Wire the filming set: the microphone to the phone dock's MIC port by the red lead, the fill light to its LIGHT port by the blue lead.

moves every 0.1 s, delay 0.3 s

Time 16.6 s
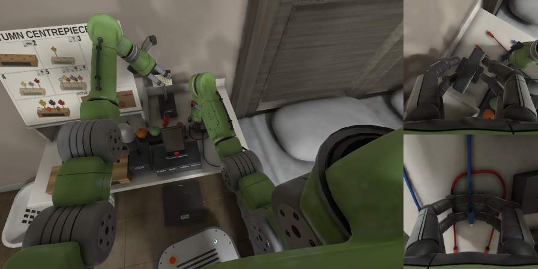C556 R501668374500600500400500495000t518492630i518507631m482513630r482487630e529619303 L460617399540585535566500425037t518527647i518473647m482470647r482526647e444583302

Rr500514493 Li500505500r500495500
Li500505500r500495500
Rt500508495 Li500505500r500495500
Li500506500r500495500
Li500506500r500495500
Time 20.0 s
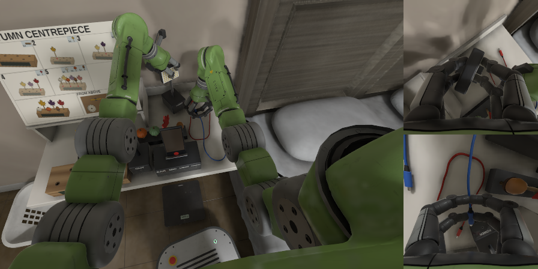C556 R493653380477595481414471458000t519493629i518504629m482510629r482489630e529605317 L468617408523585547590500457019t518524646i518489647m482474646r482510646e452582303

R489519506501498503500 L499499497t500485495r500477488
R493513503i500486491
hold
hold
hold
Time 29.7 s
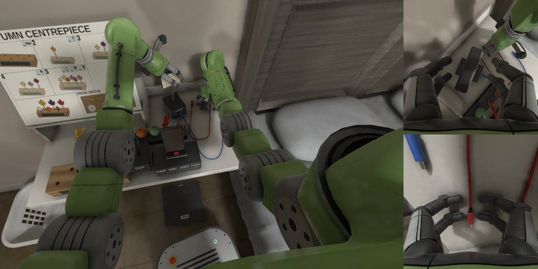C556 R510668405500600500400500505023t519481631i518520630m482519630r482480630e528607330 L469617399532585543580500440071t519545647i518457647m482453647r482543647e450588299

Rt500504500i500495500m500495500r500505500 Lt500505500i500495500m500496500r500505500
hold
Rt500504500i500495500m500495500
Rt500503500i500495500m500495500r500505500
Rt500503500i500495500m500495500
Rt500503500i500495500m500495500r500505500
Rt500503500i500495500m500501500r500499500
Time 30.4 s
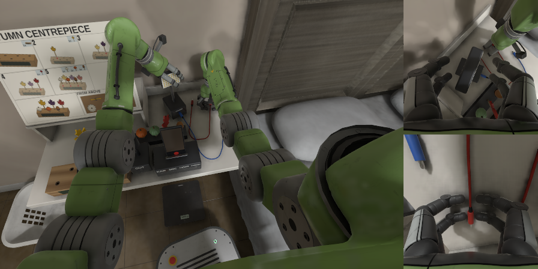C556 R511668405500600500400500505014t519484630i518515630m482515630r482485630e528607330 L469617399532585542580500440079t519548647i518453647m482453647r482547647e450588299

Rt500504500i500495500m500501500r500499500
Rt500504500i500495500
Rt500504500i500495500
Rt500504500i500495500
Rt500504500i500495500
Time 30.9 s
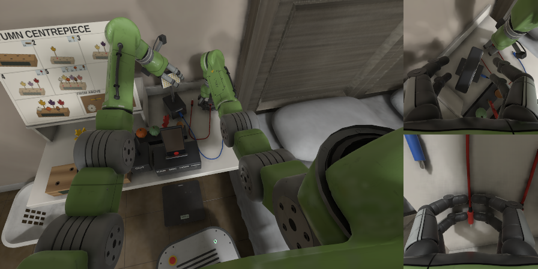C556 R511668405500600500400500505003t519489630i518508630m482512630r482486630e528607330 L469617399532585542580500440080t519548647i518452647m482452647r482548647e450588299

Rt500502499i500496498m500497499r500503499
Rt500506495i500490493m500491495r500510495
Rt500510493i500485489m500485492r500515492
Rt500510493i500484489m500485491r500515491
Rm500486492r500514492
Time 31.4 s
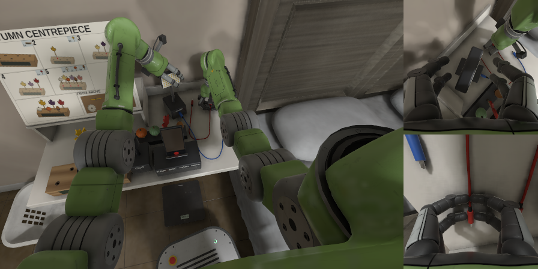C556 R510668405500600500400500505000t519491632i518506632m482512630r482486631e528607330 L469617399532585542580500440080t519548647i518452647m482452647r482548647e450588299

hold
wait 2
R500494497 L500492498501501500500
R500482495 L500479498501502499500
R501471493503499500500 L498467497501503498500
R503465488508498501500 L494460494501503498500
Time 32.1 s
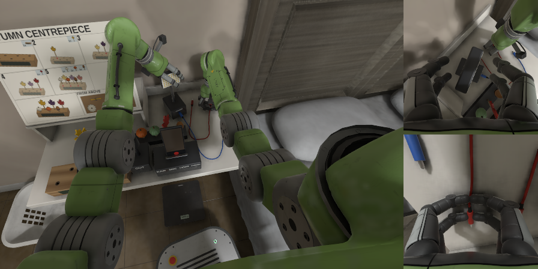C556 R511668405500600500400500505000t519492630i518505630m482510629r482488629e528607330 L469617399532585542580500440080t519548647i518452647m482452647r482548647e450588299

R505471477513497502500 L487463487501504498500e489488502
R509481464517495503500 L477469479502505497500
R511491454518494503500 L468479473502505497500
R513496449517493501500 L463484469502506497500
R514498447512492500500 L460488467502507496500
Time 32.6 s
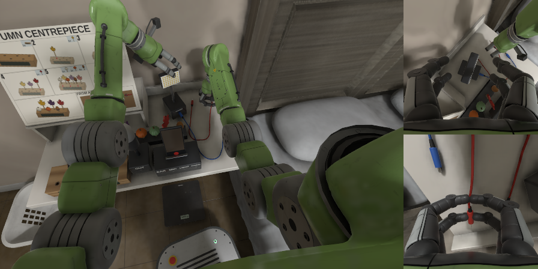C556 R512657402499600508400498503000t519492630i518505630m482510629r482488629e530613320 L467604398535583542578499437080t519548647i518452647m482452647r482548647e448581299

R515499447504492498500 L458492466502507496500
R517499450497493496500 L458495466502507496500
R521500456490493495500 L458498466502507496500
R526501462485493495500 L458499466502507496500
R530501467483494495500 L458500466503507496500
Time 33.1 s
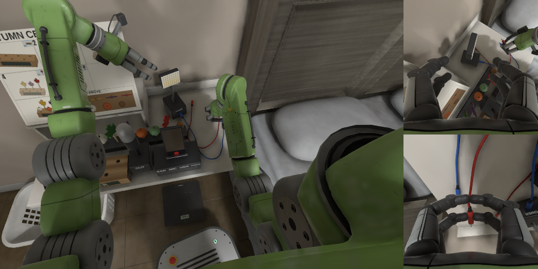C556 R519653377493594534401496489000t519492630i518505630m482510629r482488629e538630288 L448593382545579542570498429080t519548647i518452647m482452647r482548647e436583291

R530501472484496496500 L459503466503507495500
R527501477487497497500 L459507466503507495500
R520502484491497498500e502489500 L459510466503507496500e479503483
R511501492495498498500 L459513466503506497500e480504483
L461517468502505497500e481503483
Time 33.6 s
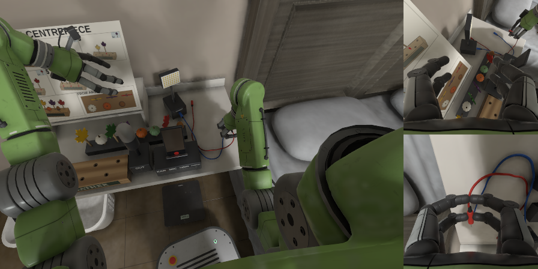C556 R533654357497599512402500479000t519492630i518505630m482510629r482488629e542624280 L428593365555573541561498421080t519548647i518452647m482452647r482548647e425585279

L463520469502505496500
R500500499499501500500 L466522471502505497500
Re500490497 L471520476502503498500
R501500499500500500500 L480514483501502499500
L491508491
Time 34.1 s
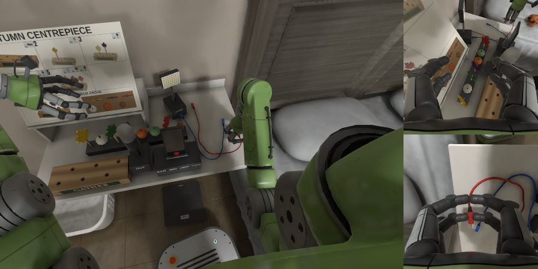C556 R538655353500600504403501476000t519492630i518505630m482510629r482488629e543621279 L408601348563566539553499415080t519548647i518452647m482452647r482548647e415587269

hold
hold
L501499499
hold
hold
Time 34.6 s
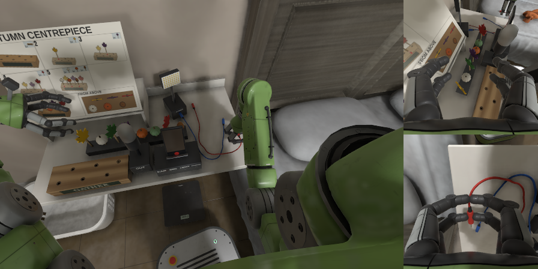C556 R538655353500600503403501477000t519492630i518505630m482510629r482488629e543621279 L399607341566564539550500414080t519548647i518452647m482452647r482548647e412588266

B493500495
B480499484
B463499472
B452499464
B446499461
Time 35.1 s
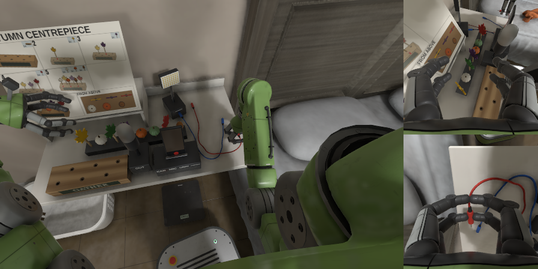C556 R539656352500600503403501477000t519492630i518505630m482510629r482488629e543620279 L399608340566564538550500414080t519548647i518452647m482452647r482548647e412588265

B450499463
B460499471
B476499482
hold
hold
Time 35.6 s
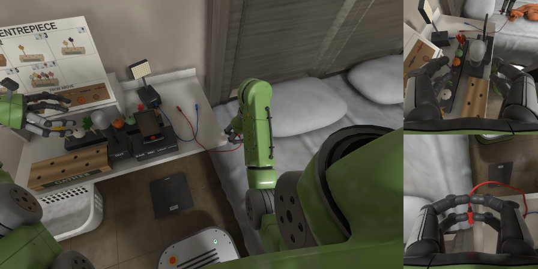C555 R537655354499600504403500477000t519492630i518505630m482510629r482488629e540621283 L398606341566565539550501414080t519548647i518452647m482452647r482548647e409588269

hold
hold
hold
hold
hold
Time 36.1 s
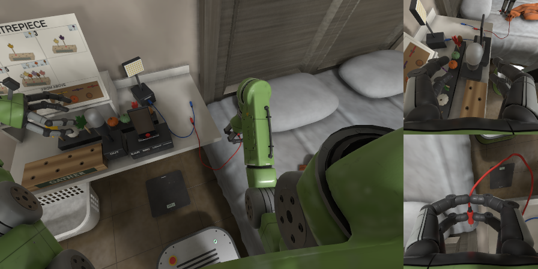C556 R538656353500600503403501477000t519492630i518505630m482510629r482488629e544621278 L399608341566564538550499414080t519548647i518452647m482452647r482548647e412588265

hold
hold
hold
hold
hold
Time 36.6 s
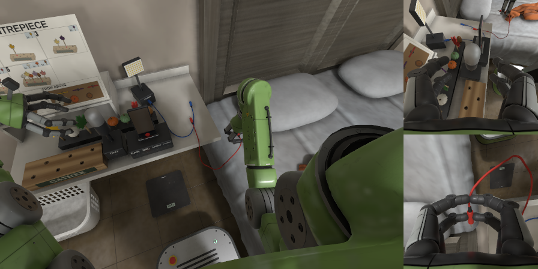C556 R538655353500600503403501477000t519492630i518505630m482510629r482488629e543621280 L399607341566564538550500414080t519548647i518452647m482452647r482548647e411588266

hold
hold
hold
R488495501500500501500 L504494501t500497500i500502500m500502500r500498500
R474490502500499503500 L509488502500499500500t500495500i500505500m500505500r500495500
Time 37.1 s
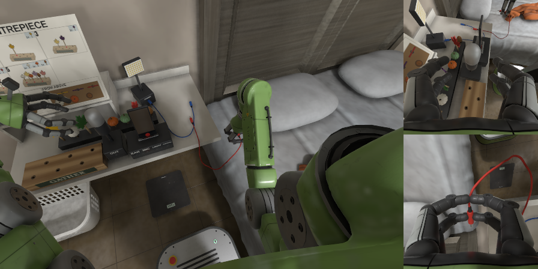C556 R538655353500600503403501477000t519492630i518505630m482510629r482488629e543621279 L399607341566564538550500414080t519548647i518452647m482452647r482548647e411588266

R465486503501499505500 L511485503500498500500
R462485503501499506500 L511486503500498501500t500496500i500505500m500505500r500495500
R460485502500499506500 L515484504500498501500t500496500i500505500m500505500r500495500
R458487501500499507500 L519482506500497500500t500496500i500505500m500505500r500495500
R457488498500498507500 L521480507500496500500t500496500i500505500m500505500r500495500
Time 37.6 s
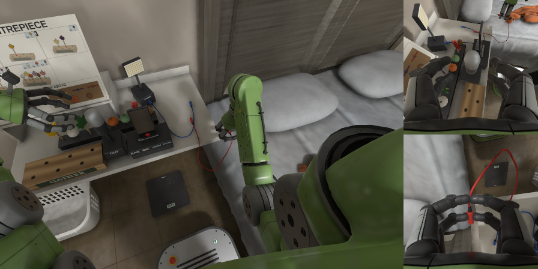C556 R527651354495600504403496476000t519492630i518505630m482510629r482488629e542619281 L402603342565565540552500414071t519544647i518456647m482456647r482544647e413587266

R458490495500498507500 L522481508499496500500t500495500i500505500m500505500r500495500
R459495489499498508500 L524485508499496501500t500495500i500505500m500505500r500495500
R461500484498498508500 L526489509500496501500t500495500i500505500m500505500r500495500
R463505479497498507500e496506499 L527491510500496500500t500495500i500505500m500505500r500495500e512509504
R465509476497498507500e497502497 L528492510500496500500t500495500i500505500m500505500r500495500e511510505
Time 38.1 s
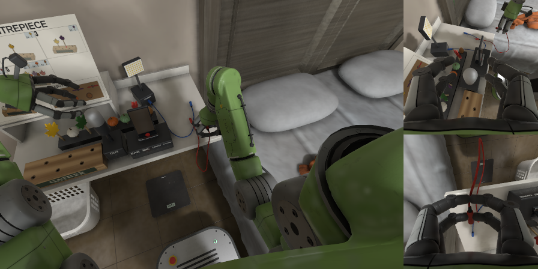C556 R505645353485599503405486473000t519492630i518505630m482510629r482488629e537617286 L411594346562566543557500418058t519537647i518463647m482463647r482537647e418585266

R467512473497498506500e501499484 L528497510500496500500t500495500i500505500m500505500r500495500
R469513473497499506500e501502485 L528501510500496500500t500494500i500505500m500505500r500495500e508505501
R470514474496499506500 L529503510500496500500t500494500i500505500m500506500r500495500
R470516475496499506500 L528505510500495501500t500494500i500505500m500505500r500495500
R470515476496499505500 L525508510500496500500t500494500i500505500m500505500r500495500
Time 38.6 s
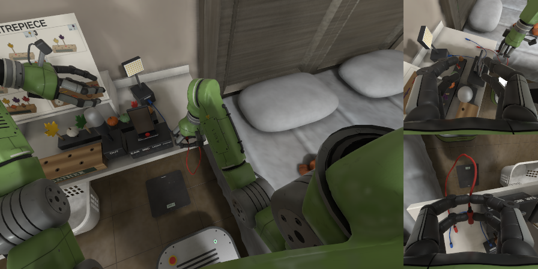C556 R487648343475597497407476471000t519492630i518505630m482510629r482488629e535619282 L424591352558567546562500422044t519530647i518470647m482470647r482530647e425588268

R471515478496499504500 L522513508500496500500t500494500i500505500m500506500r500495500
R471515480496499504500 L521515507501496500500t500494500i500505500m500506500r500495500
R471513482497499503500e497506500 L520515506501497500500t500494500i500505500m500506500r500495500e510520500
R471510486 L514514504500498500500t500494500i500505500m500506500r500495500
R473508490499500502500 L507513502t500494500i500505500m500506500r500495500
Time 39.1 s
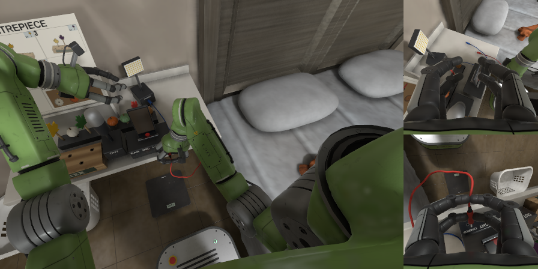C556 R471656330468594490410466472000t519492630i518505630m482510629r482488629e534625278 L436595358555567550568500427027t519520647i518477647m482478647r482523647e432594268

R475506493500500502500 L503512500500499500500t500494500i500505500m500506500r500495500
R479505495 L502512500t500494500i500505500m500506500r500495500
R487503497 L502507499501499500500t500494500i500505500m500506500r500495500
Lt500495500i500505500m500506500r500495500
Li500505500m500506500r500495500
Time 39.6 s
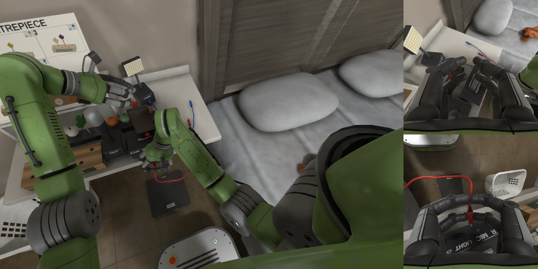C556 R455661323465593487412463472000t519492630i518505630m482510629r482488629e529627279 L442602360552567552571500429009t519510647i518485647m482487647r482515647e435600267

Li500506500r500494500
Li500506500r500494500
Lt500497498i500504498m500505498r500496498
L501500500i500504498r500496498
R501499500 Li500504498
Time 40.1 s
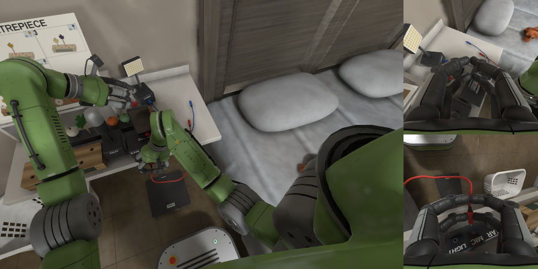C556 R453662323465593487412462472000t519492630i518505630m482510629r482488629e528627280 L443604360552567553571501430000t519505647i518491647m482494647r482508647e436602266

Lt500496498i500506497m500507497r500494497
hold
L501499499
Lr500495498
hold
Lm500506497
Li500505498r500495498
Lm500505497
hold
Lt500497499r500496498
Lm500505498
Lt500497498
Lt500497498
Li500504498
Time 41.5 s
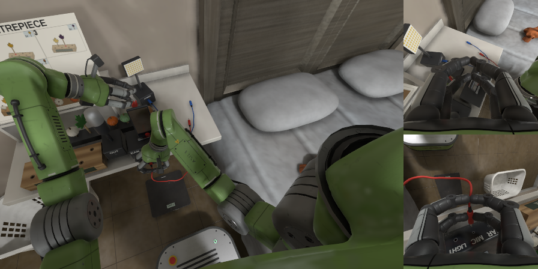C556 R453662323465593487412462472000t519492630i518505630m482510629r482488629e528627280 L443604360552567553571500430000t519505646i518492646m482495646r482508646e436602266

hold
hold
Lm500504498
hold
Lt500498499
hold
hold
hold
hold
Lr500497498
hold
hold
hold
hold
hold
hold
hold
hold
hold
hold
hold
hold
hold
hold
hold
hold
hold
Li500503498
hold
hold
hold
Li500504499
Lm500503498
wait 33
R499499503500498500500t499510494i500482488m500484491r500517491 L500506495500499500500
R497499507500497500500t499512492i500480485m500482488r500519488 L499513492500498500500
R496499509t500512492 L499513493
R496499509i500480485m500481488r500519488 L500507497500499500500
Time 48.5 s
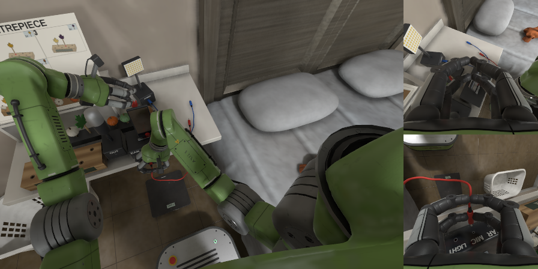C556 R453662323465593487412462472000t519493629i518505630m482510629r482488629e528627280 L443604360552567553571500430000t519505646i518492646m482495646r482508646e436602266

R497499508 L501504499
R497500507 L501504499
R498500506 L501508499
R499499505 L501511499
R499499506 L501513498
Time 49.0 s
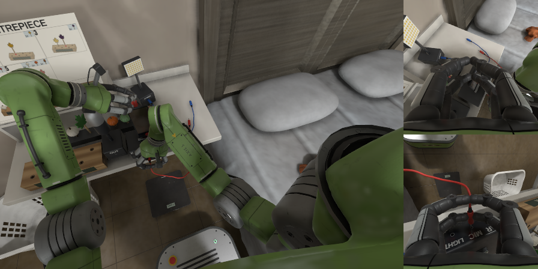C556 R451662327465593486412462470000t519494629i518504630m482510629r482489629e525626284 L442608359551567554573500432000t519505646i518492646m482495646r482508646e437605263

R498500509 L500514498
R496500512t500512492 L499514497r500500501
R496499513 L498513497
R497499512r500519488
Rm500480487 Lr500504503
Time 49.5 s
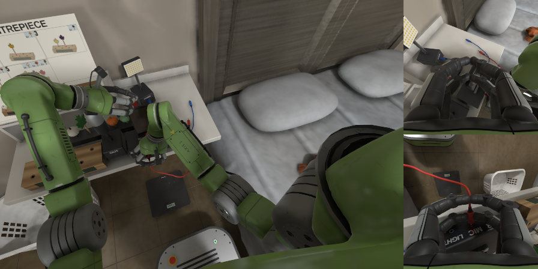C556 R449662331465593486413462469000t519494629i518504630m482510630r482489629e522625287 L443610359551566555573501431000t519505646i518492646m482493646r482504643e437607263

Lr500505503
hold
R499499505 Lm500507498
R500499503 L497512501
R501500500 L496512503t500498499
R502500498
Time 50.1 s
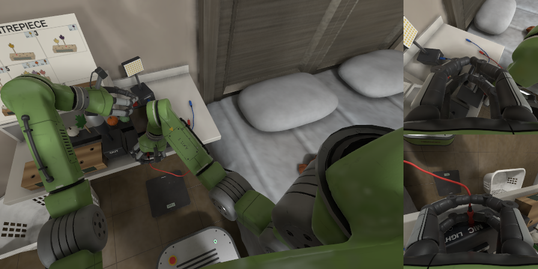C556 R448662333465593486413462469000t519494629i518504630m482510630r482489629e521625289 L443610359551566556573502431000t519505646i518492646m482490647r482501642e437607263

R502500498 Lm500505498
R501500498
R501500498 Lr500502502
hold
hold
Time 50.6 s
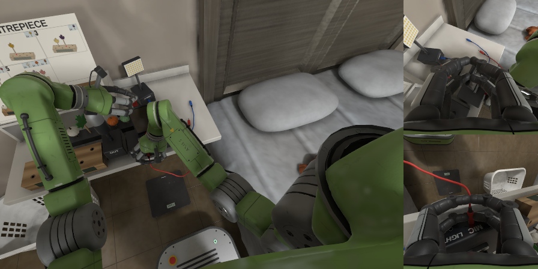C556 R449662332465593487413462469000t519494629i518504630m482510630r482489629e522625288 L443610359551566555573501431000t519505646i518492646m482493647r482505642e437607263

Rt500510494i500483487m500483489r500517490 L498501500498501500500t500502500i500499500m500499500r500506504
Rt500501498i500495494m500492495r500508495 L497490499498502500500t500520502i500483502m500481502r500522506
Rt500491502i500509499m500504500r500496500 L496478498500503500500t500536502i500464502m500461502r500540505
R503498498501500500500t500487503i500515500m500509501r500492501 L495469496501504500500t500538500i500462500m500459500r500540501
R507489497503501500500t500487502i500516500m500509501r500491501e502502497 L489470493500504500500t500526498m500472498
R513480497505502499500t500494500i500510501m500507501 L481476491500504500500t500512498r500512498
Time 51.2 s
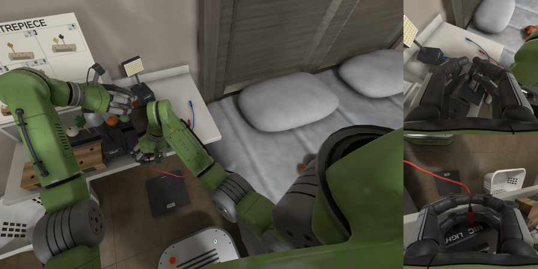C556 R449662331465593486413462469000t519493629i518505630m482511630r482489629e523625286 L442608358552567553572499430017t519517648i518484648m482484648r482517647e437604263

R523479502508504499500i500503500m500503500r500498500 L474485489500505500500t500503499i500496499m500497499r500503500
R534483509511506498500t500501500m500501500 L470490488500505500500
R541488517514507498500i500499500m500499500r500501500 L468494487500505500500r500499500
R543492524516508498500 L468495486501506500500m500501500
R542495531517509499500 L469497486501506499500r500499500
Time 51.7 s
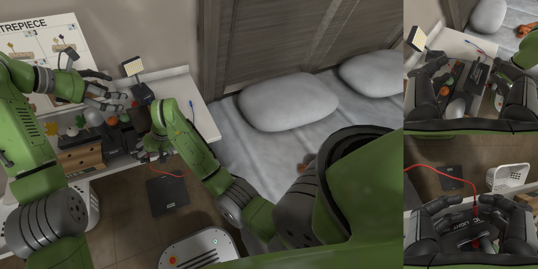C556 R457655332465594496411466470024t519480630i518520630m482520631r482480630e526626283 L433596354556567549566500425082t519549646i518451647m482450647r482550647e431595266

R538495536517509499500 L470499487500505499500i500501500
R534495540518509499500 L470501488500504500500m500501500
R530494543518508500500e505504496 L471503488500504500500t500499500r500499500e483492502
R526494546517508501500 L474507489500504500500m500501500
R522494546515507501500 L477510490500504500500
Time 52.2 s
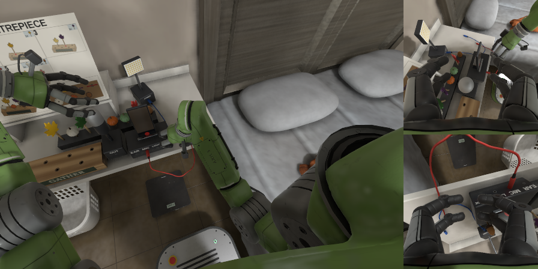C556 R477651348468591527407475475023t519481631i518520630m482519631r482481630e536629275 L416594347562565544558500419081t519549646i518451647m482451647r482549647e422587266

R516495541512506500500 L483514492501503500500
R511496532509504500500 L488516494501503500500
R506498519 L493518495
R503498507 L496517496500502500500
L498516497
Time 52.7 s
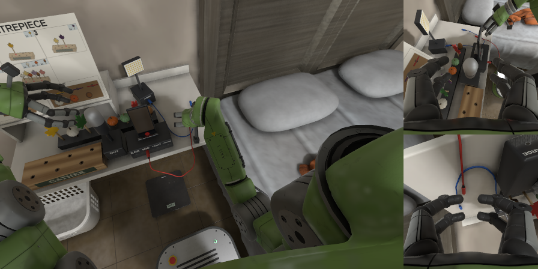C556 R488648371472581552404479480023t519481631i518519630m482519631r482481630e538632276 L404600342565565540553500415080t519548646i518452647m482451647r482548647e415585266

L498514498500501500500
L499509498500501500500
hold
hold
hold
